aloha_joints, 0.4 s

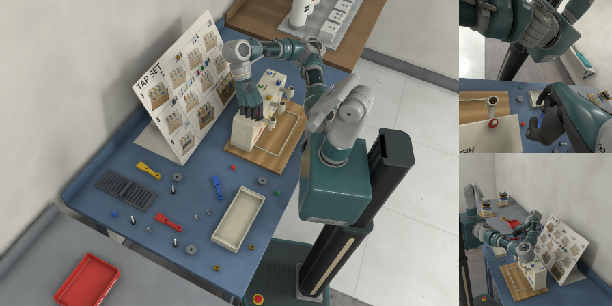R joints 83 85 -61 122 141 -102 -72, 279 -250 1033, -4 1 -100, -55 84 3, 16, tips 17 26 107, 17 69 108, 6 44 74, -10 40 66, -21 39 59. Torso joints 616. Base. Camera 304 675 2042, 2 -60 -80, -99 -13 7
[1.442, 1.481, -1.065, 2.137, 2.458, -1.781, -1.264, 0.16, 0.017, 0.026, 0.107, 0.017, 0.069, 0.108, 0.006, 0.044, 0.074, -0.010, 0.040, 0.066, -0.021, 0.039, 0.059, 0.616, 0.000, 0.000, 0.000]

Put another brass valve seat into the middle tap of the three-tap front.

[1.469, 1.182, -1.220, 2.079, 2.365, -1.775, -1.372, 0.17, 0.017, 0.025, 0.107, 0.017, 0.069, 0.108, 0.006, 0.044, 0.073, -0.010, 0.040, 0.066, -0.021, 0.039, 0.059, 0.616, 0.000, 0.000, 0.000]
